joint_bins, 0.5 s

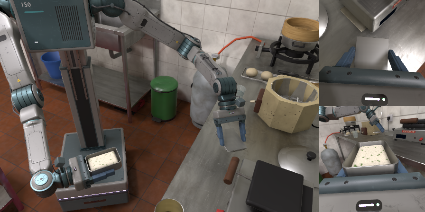R joints 43 -17 31 77 -90 76, 635 176 85, -26 97 -1, 97 26 -1, 75. L joints 6 58 84 57 -55 0, 601 647 89, 61 5 -79, 8 -100 0, 78. Torso joints 786. Camera 1233 258 793, -78 13 -62, 16 99 0

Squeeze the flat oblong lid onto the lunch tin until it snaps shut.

128 128 128 128 128 128 150 144 106 161 135 88 89 157 128
